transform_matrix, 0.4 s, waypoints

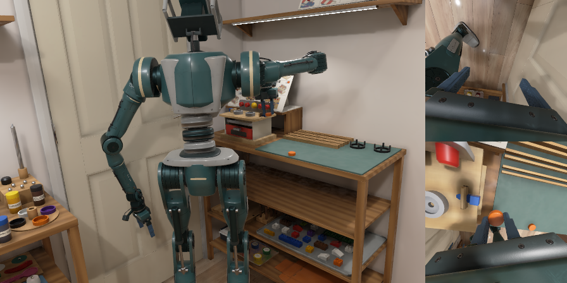R 413 -298 1035, 0 -9 -100, -31 -95 9, 31. L 131 327 514, 14 -14 -98, 72 70 0, 110. Base. Camera -1325 -215 1387, 95 12 -28, 11 -99 -6
right matrix: 0.952 -0.306 0.003 0.413 -0.304 -0.948 -0.093 -0.298 0.031 0.088 -0.996 1.035; gripper: 0.031
left matrix: -0.683 0.717 0.139 0.131 0.703 0.697 -0.142 0.327 -0.199 0.001 -0.980 0.514; gripper: 0.110
base: 0.000 0.000 0.000

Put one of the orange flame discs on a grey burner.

right matrix: 0.974 -0.227 0.002 0.461 -0.226 -0.973 -0.043 -0.240 0.012 0.042 -0.999 1.059; gripper: 0.000
left matrix: -0.683 0.717 0.139 0.130 0.703 0.697 -0.142 0.327 -0.199 0.001 -0.980 0.514
